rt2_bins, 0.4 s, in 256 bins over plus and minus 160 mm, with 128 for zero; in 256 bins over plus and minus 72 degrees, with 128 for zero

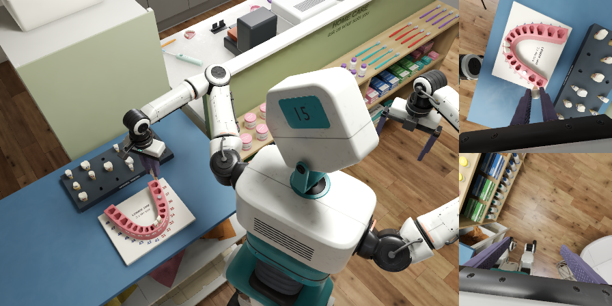R 413 -155 293, 0 0 -100, 0 -100 0, 128. L 0 526 160, 1 2 -100, -18 98 2, 21. Base. Camera -471 -140 1235, 50 35 -79, 54 -84 -4

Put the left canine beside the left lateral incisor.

0 128 128 128 128 128 128 0 76 76 125 128 128 150 255 128 128 128
